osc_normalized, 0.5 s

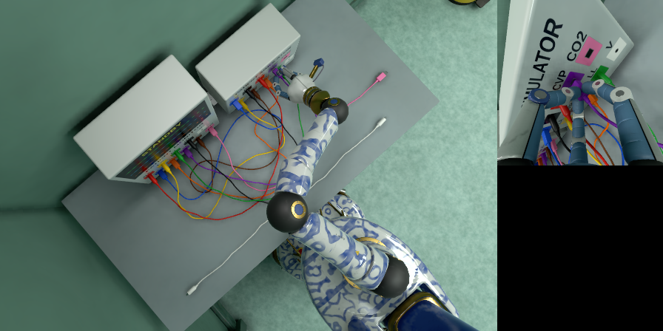R 669 -193 120, 80 0 -60, -60 3 -80, 8, tips 0 -7 142, 14 3 145, -14 4 145. Base. Camera 454 126 1274, 6 -5 -100, -66 -75 0

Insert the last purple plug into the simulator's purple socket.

[0.034, 0.006, 0.000, 0.000, 0.000, 0.000, 1.00, 0.000, -0.006, 0.006, 0.006, 0.004, 0.000, 0.000, 0.000, 0.000, 0.000, 0.000, 0.000]
